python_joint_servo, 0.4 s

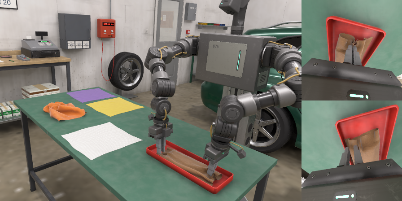R joints 84 -4 -115 60 -61 9 67, 579 -9 846, 0 9 -100, -100 1 0, 14. L joints 81 32 -106 89 -62 -3 56, 534 226 838, 0 -14 -99, 100 0 0, 2. Torso joints 784. Base. Camera 1288 619 1389, -67 -67 -31, -72 69 5
right.servo_j([1.474, -0.066, -2.004, 1.041, -1.068, 0.165, 1.175])
right.gripper.move(0.014)
left.servo_j([1.410, 0.563, -1.849, 1.552, -1.086, -0.050, 0.969])
left.gripper.move(0.002)
torso.move(0.784)
base.move(0.000, 0.000, 0.000)

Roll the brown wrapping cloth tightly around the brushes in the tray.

right.servo_j([1.480, -0.063, -1.999, 1.060, -1.077, 0.152, 1.187])
right.gripper.move(0.020)
left.gripper.move(0.000)
